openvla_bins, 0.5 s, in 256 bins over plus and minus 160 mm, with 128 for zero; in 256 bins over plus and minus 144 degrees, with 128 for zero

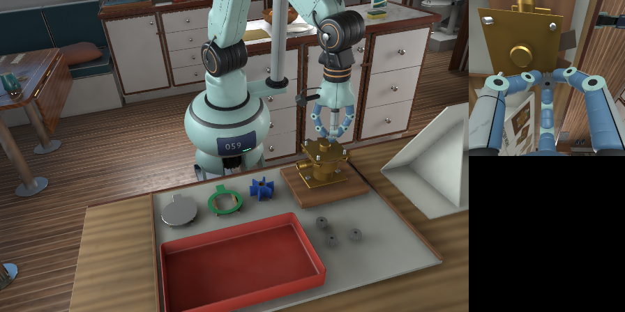R 245 -56 854, 9 81 57, 19 -58 79, 18, tips 0 -17 145, 16 8 146, -14 9 145. Base. Camera 593, -8 -82 -56

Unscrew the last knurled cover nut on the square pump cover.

128 128 128 127 121 124 6 128 125 129 132 131 131 122 131 132 128 128 128
